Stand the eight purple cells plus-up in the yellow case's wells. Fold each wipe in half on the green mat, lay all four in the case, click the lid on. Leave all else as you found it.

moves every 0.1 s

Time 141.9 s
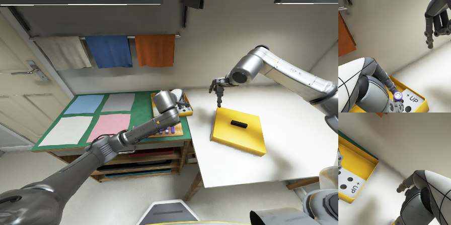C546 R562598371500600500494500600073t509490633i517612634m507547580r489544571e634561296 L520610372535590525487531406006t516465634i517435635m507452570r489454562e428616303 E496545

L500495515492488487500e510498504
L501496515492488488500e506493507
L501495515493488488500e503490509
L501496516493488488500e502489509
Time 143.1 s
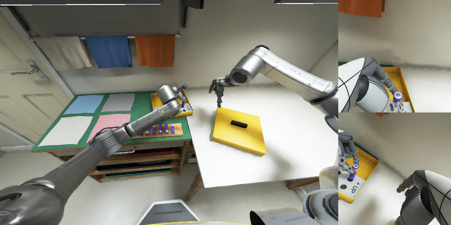C546 R562598371500600500494500600073t509490633i517612634m507547580r489544571e634561296 L522616391561576521532500405005t516465634i517435636m507452568r489454560e432611308 E496545

Lt501495499i501505499e501501500
Lm500500501r500500501
Li500506498m500500502r500501502
hold
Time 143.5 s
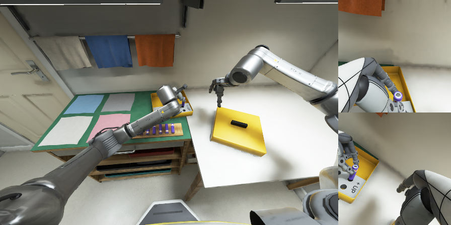C546 R562598371500600500494500600073t509490633i517612634m507547580r489544571e634561296 L522616391561576521532500405006t516465634i517435636m507452569r489454562e432611307 E496545

hold
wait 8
L500499499500500499500
hold
L499499499
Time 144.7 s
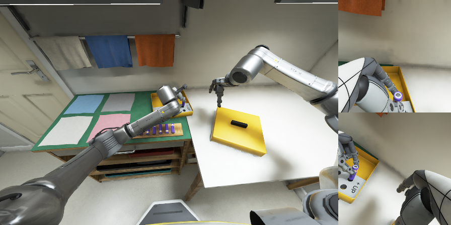C546 R562598371500600500494500600073t509490633i517612634m507547580r489544571e634561296 L523616391562576521532500405006t516465634i517435635m507452570r489455562e432611307 E496545

hold
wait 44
Lt500494499
L499500499t500494499
L499503499t500494498
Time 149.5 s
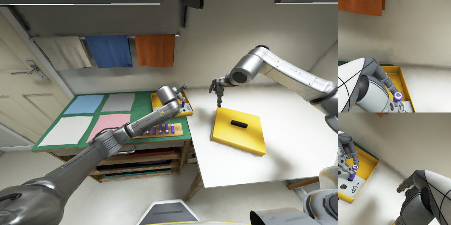C546 R562598371500600500494500600073t509490633i517612634m507547580r489544571e634561296 L522617391562576521532500405006t516465634i517435635m507452570r489455562e432611307 E496545

L498505500500500501500t500494498
L498505500t500494498
L499503500t500494499
Lt500494499
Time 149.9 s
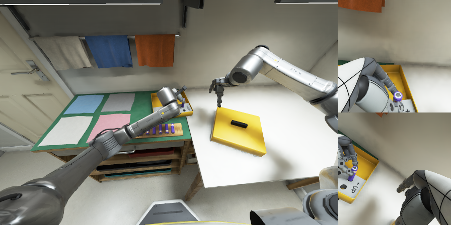C546 R562598371500600500494500600073t509490633i517612634m507547580r489544571e634561296 L522619391561577521532500405006t516465634i517435635m507452570r489455562e432612307 E496545

Lt500494499
Lt500494498
Lt500494498
Lt500494498
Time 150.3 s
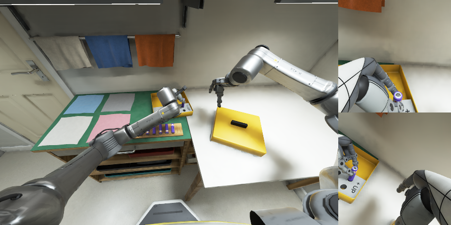C546 R562598371500600500494500600073t509490633i517612634m507547580r489544571e634561296 L522619391561577521532500405006t516465634i517435635m507452570r489455562e432612307 E496545

Lt500494498
Lt500494499
Lt500494499
Lt500494499
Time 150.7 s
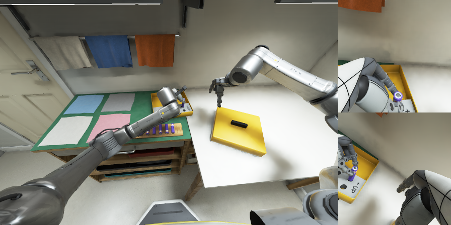C546 R562598371500600500494500600073t509490633i517612634m507547580r489544571e634561296 L522619391561577521532500405006t516465634i517435635m507452570r489455562e432612307 E496545

Lt500494498
Lt500494498
Lt500494498
Lt500494498
Lt500494499
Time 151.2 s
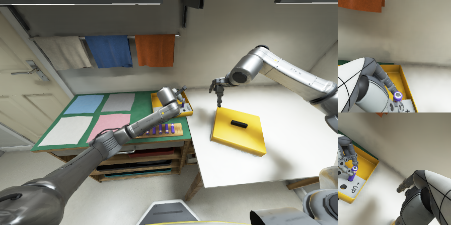C546 R562598371500600500494500600073t509490633i517612634m507547580r489544571e634561296 L522619391561577521532500405006t516465634i517435635m507452570r489455562e432612307 E496545

Lt500494499
Lt500494499
Lt500494498
Lt500494498
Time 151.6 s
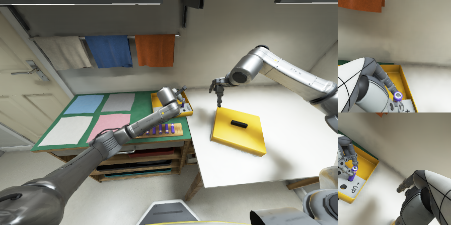C546 R562598371500600500494500600073t509490633i517612634m507547580r489544571e634561296 L522619391561577521532500405006t516465634i517435635m507452570r489455562e432612307 E496545

Lt500494498
Lt499494499
Lt499494499
Lt499494498
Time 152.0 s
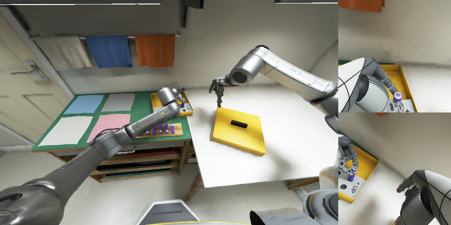C546 R562598371500600500494500600073t509490633i517612634m507547580r489544571e634561296 L522619391561577521532500405006t516465634i517435635m507452570r489455562e432612307 E496545

Lt499494498
Lt499494498
Lt499494499
Lt499494499
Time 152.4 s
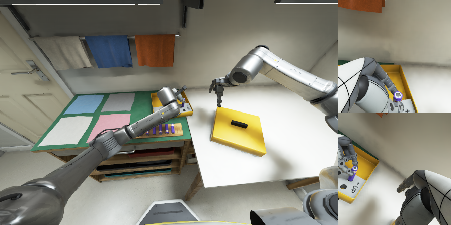C546 R562598371500600500494500600073t509490633i517612634m507547580r489544571e634561296 L522619391561577521532500405006t516465634i517435635m507452570r489455562e432612307 E496545

Lt499494498
Lt499494498
Lt499494498
Lt499494499
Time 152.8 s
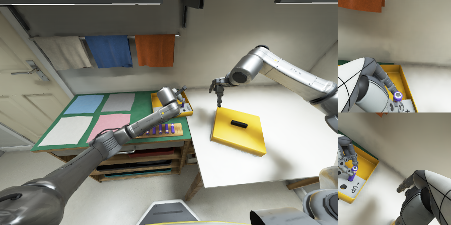C546 R562598371500600500494500600073t509490633i517612634m507547580r489544571e634561296 L522619391561577521532500405006t516465634i517435635m507452570r489455562e432612307 E496545

Lt499494499
Lt499494498
Lt499494498
Lt499494498
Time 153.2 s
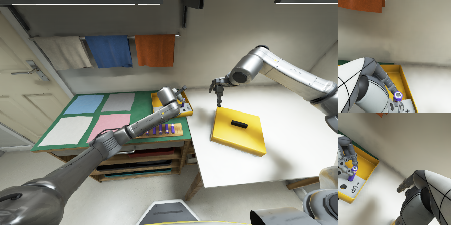C546 R562598371500600500494500600073t509490633i517612634m507547580r489544571e634561296 L522619391561577521532500405006t516465634i517435635m507452570r489455562e432612307 E496545

L499499499t499494499
L499501499t499494499
L499502499t499494498
L499503498t499494498
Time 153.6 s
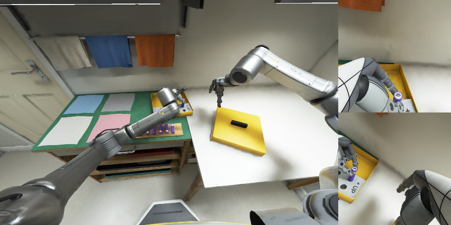C546 R562598371500600500494500600073t509490633i517612634m507547580r489544571e634561296 L522620391561577521532500405006t516465634i517435635m507452570r489455562e432612306 E496545

L499503498t499494498
L499505499t499494499
L499506499t499494499
L499508499t499494498
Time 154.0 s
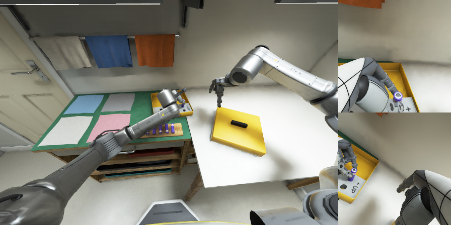C546 R562598371500600500494500600073t509490633i517612634m507547580r489544571e634561296 L522622391561577521532500405006t516465634i517435635m507452570r489455562e432613305 E496545

L499508499t499494498
L499508499t499494498
L499507498t499494499
L499504498t499494499
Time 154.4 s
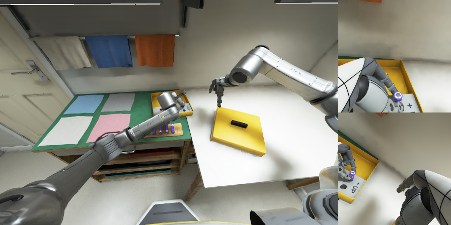C546 R562598371500600500494500600073t509490633i517612634m507547580r489544571e634561296 L522626391561577521532500405006t516465634i517435635m507452570r489455562e432615304 E496545

Lt499494498
Lt499494498
Lt499494498
Lt499494499
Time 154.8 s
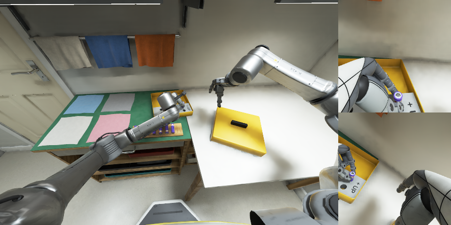C546 R562598371500600500494500600073t509490633i517612634m507547580r489544571e634561296 L522626391561577521532500405006t516465634i517435635m507452570r489455562e432615304 E496545

Lt499494499
Lt499494498
Lt499494498
Lt499494498
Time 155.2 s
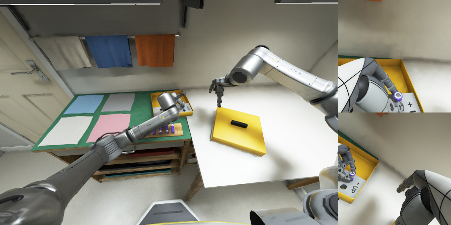C546 R562598371500600500494500600073t509490633i517612634m507547580r489544571e634561296 L522626391561577521532500405006t516465634i517435635m507452570r489455562e432615304 E496545

Lt499494499
Lt499494499
Lt499494498
Lt499494498
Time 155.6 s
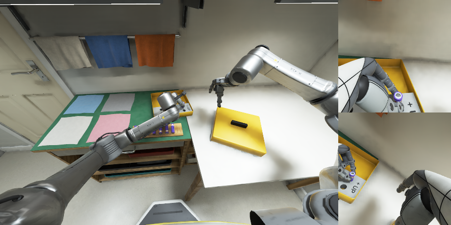C546 R562598371500600500494500600073t509490633i517612634m507547580r489544571e634561296 L522626391561577521532500405006t516465634i517435635m507452570r489455562e432615304 E496545

Lt499494498
Lt499494499
Lt499494499
Lt499494498
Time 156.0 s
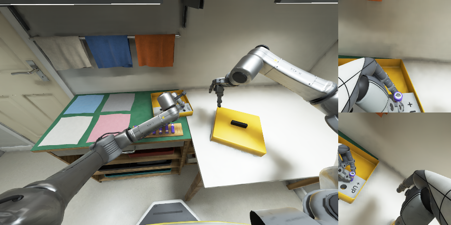C546 R562598371500600500494500600073t509490633i517612634m507547580r489544571e634561296 L522626391561577521532500405006t516465634i517435635m507452570r489455562e432615304 E496545

Lt499494498
Lt499494498
Lt499494499
Lt499494499
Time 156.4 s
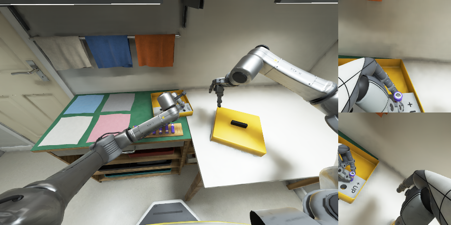C546 R562598371500600500494500600073t509490633i517612634m507547580r489544571e634561296 L522626391561577521532500405006t516465634i517435635m507452570r489455562e432615304 E496545

Lt499494498
Lt499494498
Lt499494498
Lt499494499
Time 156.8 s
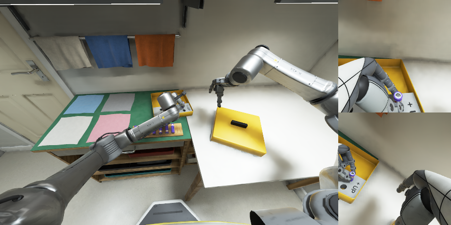C546 R562598371500600500494500600073t509490633i517612634m507547580r489544571e634561296 L522626391561577521532500405006t516465634i517435635m507452570r489455562e432615304 E496545

Lt499494499
Lt499494498
Lt499494498
Lt499494498
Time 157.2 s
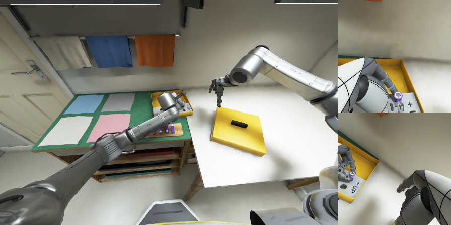C546 R562598371500600500494500600073t509490633i517612634m507547580r489544571e634561296 L522626391561577521532500405006t516465634i517435635m507452570r489455562e432615304 E496545

Lt499494499
Lt499494499
Lt499494498
Lt499494498
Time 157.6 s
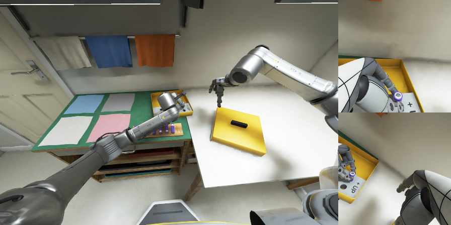C546 R562598371500600500494500600073t509490633i517612634m507547580r489544571e634561296 L522626391561577521532500405006t516465634i517435635m507452570r489455562e432615304 E496545

Lt499494498
Lt499494499
Lt499494499
Lt499494498
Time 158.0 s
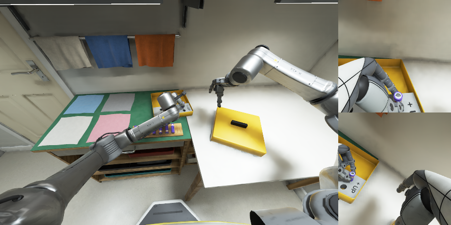C546 R562598371500600500494500600073t509490633i517612634m507547580r489544571e634561296 L522626391561577521532500405006t516465634i517435635m507452570r489455562e432615304 E496545

Lt499494498
Lt499495498i501505499
Lt499498500i500502500
Lt500500501i500500499
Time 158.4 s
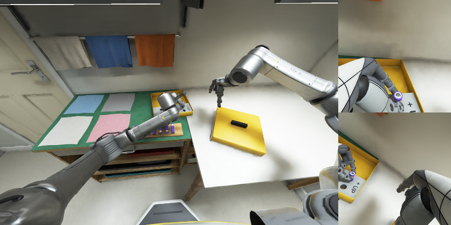C546 R562598371500600500494500600073t509490633i517612634m507547580r489544571e634561296 L522626391561577521532500405006t516466634i517434636m507452570r489455562e432615304 E496545

Lt500501500i500500499
Li500499500
Lt500501499i500499500
Lt500502500i500498500
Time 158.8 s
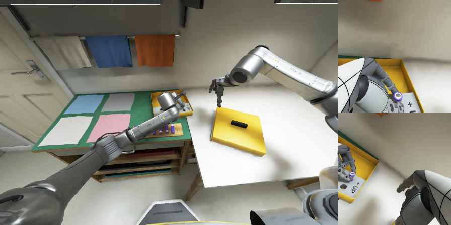C546 R562598371500600500494500600073t509490633i517612634m507547580r489544571e634561296 L522626391561577521532500405008t516467634i517433635m507452570r489455562e432615304 E496545

hold
Lm500500502r500501502
Li500499500m500501505r500501505
Lm499500504r500501506
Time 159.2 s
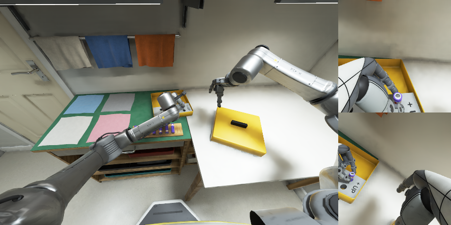C546 R562598371500600500494500600073t509490633i517612634m507547580r489544571e634561296 L522626391561577521532500405011t515469634i517431635m507453574r489456566e432615304 E496545

Lm499499504r500501505
Lm499499503r500501504
Li499500500
Lm500500502
L499494499m500500502
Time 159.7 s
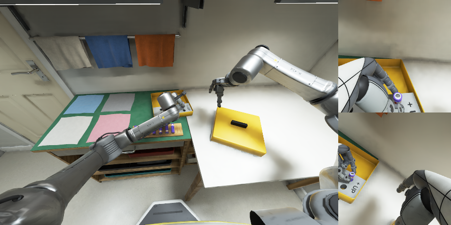C546 R562598371500600500494500600073t509490633i517612634m507547580r489544571e634561296 L522626391561577521532500405011t515469634i516431635m506452577r489457571e432615304 E496545

L498488499e498493506
L496482498m500500502
L495479497500502500500m500501501
L495481494500507501500m500501501
